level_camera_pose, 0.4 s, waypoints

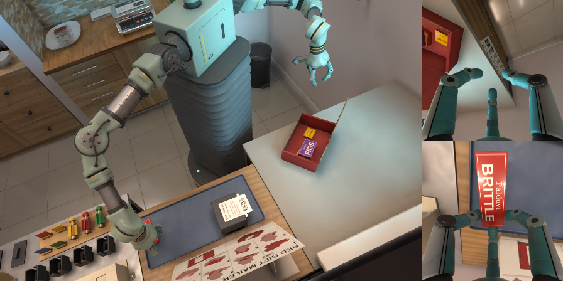R -375 955 200, 0 100 0, 100 0 1, 30, tips 0 -28 145, 23 15 145, -12 8 141. L 367 846 872, 16 98 -13, -40 18 90, 42, tips 0 29 146, 25 -15 147, -25 -15 147. Base. Camera 1802, -13 82 56, 99 16 0
R406739300500600500600500501030t500500500i500500500m500500500 L592711468516598487460518590042t500500500i500500500m500500500 B500500500

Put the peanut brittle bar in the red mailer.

R407736300500600500600500501015t500525488i478469480m502500499 L592711468517598487461518590042m500501499
